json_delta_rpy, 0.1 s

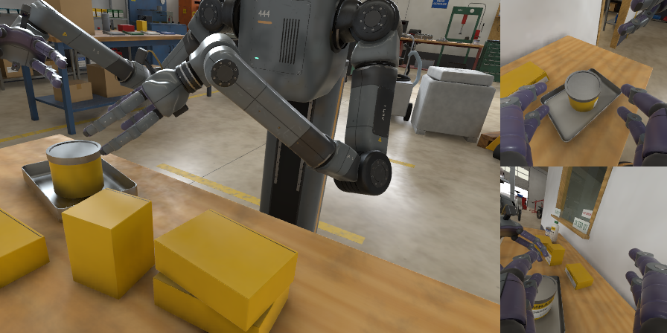R 632 -337 266, 56 83 -7, 79 -51 33, 151, tips 22 -87 176, 22 87 176, -22 87 176, -22 -87 176. L 556 -143 149, 49 -66 -57, -80 -60 0, 126, tips 22 73 176, 22 -73 176, -22 -73 176, -22 72 176. Camera 989 443 384, -79 -46 -41, -53 85 7

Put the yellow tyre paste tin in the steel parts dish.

{"left": {"position": {"x": -2.8, "y": 4.6, "z": 5.8}, "grip": 0.84}}
